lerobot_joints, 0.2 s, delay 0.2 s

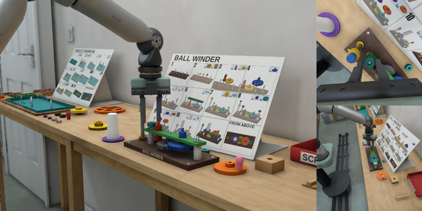R joints 25 28 17 94 -9 60 -61, 563 -109 89, 0 0 -100, 83 -56 0, 32. Torso joints 392. Base. Camera -102 -1028 328, 59 79 -17, 80 -60 -1
{"j1.pos": 24.6, "j2.pos": 27.7, "j3.pos": 17.2, "j4.pos": 93.9, "j5.pos": -9.1, "j6.pos": 59.6, "j7.pos": -60.7, "grip.pos": 29, "t1.pos": 391.7, "forward.pos": 0.0, "left.pos": 0.0, "turn_left.pos": 0.0}

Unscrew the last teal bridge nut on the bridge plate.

{"j1.pos": 17.0, "j2.pos": 26.9, "j3.pos": 7.0, "j4.pos": 93.8, "j5.pos": -3.9, "j6.pos": 59.4, "j7.pos": -10.1, "grip.pos": 29, "t1.pos": 390.8, "forward.pos": 0.0, "left.pos": 0.0, "turn_left.pos": 0.0}
